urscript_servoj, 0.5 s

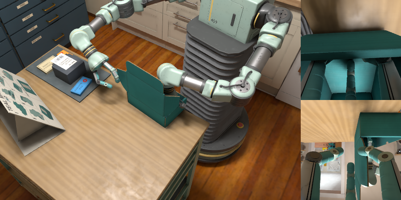R joints 83 33 -86 44 -69 98 0, 625 -171 138, -7 81 -58, -89 21 41, 36, tips 0 -26 146, 23 12 147, -23 13 146. L joints 75 17 -83 88 -142 113 64, 514 41 18, 0 0 -100, 86 52 0, 23, tips 0 19 147, 17 -10 147, -17 -10 147. Torso joints 319. Base. Camera 1103 551 1031, -44 -46 -77, -71 70 -1
servoj([1.4399, 0.5695, -1.5057, 0.7736, -1.2110, 1.7126, -0.0022]) # right
rq_move(190) # right
set_thumb([0.000, -0.026, 0.146]) # right
set_index([0.023, 0.012, 0.147]) # right
set_middle([-0.023, 0.013, 0.146]) # right
servoj([1.3048, 0.2900, -1.4410, 1.5295, -2.4748, 1.9662, 1.1168]) # left
rq_move(213) # left
set_thumb([0.000, 0.019, 0.147]) # left
set_index([0.017, -0.010, 0.147]) # left
set_middle([-0.017, -0.010, 0.147]) # left
set_torso([0.319])
set_base([0.000, 0.000, 0.0000])

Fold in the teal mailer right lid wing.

servoj([1.3945, 0.8929, -1.4840, 1.4871, -1.1319, 1.1647, 0.5884]) # right
rq_move(188) # right
set_index([0.024, 0.014, 0.146]) # right
servoj([1.2948, 0.2925, -1.4418, 1.5277, -2.4739, 1.9588, 1.1165]) # left
rq_move(203) # left
set_thumb([0.000, 0.021, 0.147]) # left
set_index([0.022, -0.012, 0.150]) # left
set_middle([-0.018, -0.012, 0.148]) # left
set_torso([0.313])
set_base([0.000, 0.000, -0.0002])
